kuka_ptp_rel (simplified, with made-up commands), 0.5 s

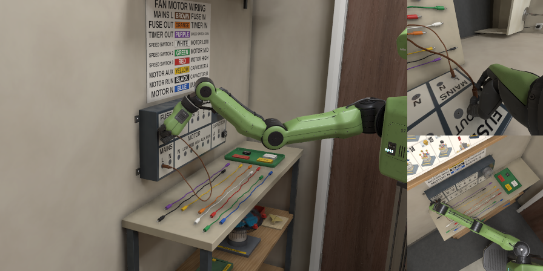R joints 72 23 56 -88 -89, 710 -481 276, 24 -81 -53, 66 54 -53, 9, tips 19 29 106, 18 62 108, 7 44 65, -10 41 58. Torso joints 664. Base. Camera 1205 846 647, -42 -87 -25, -90 43 2

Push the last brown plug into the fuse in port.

PTP_REL {A1 -2.96, A2 -0.42, A3 7.16, A4 -4.47, A5 1.20}
SET_thumb({thumb_x -1.2, thumb_y 0.8, thumb_z 0.1})
SET_middle({middle_x 0.0, middle_y -0.1, middle_z 5.2})
SET_ring({ring_x 0.0, ring_y -1.0, ring_z 4.8})
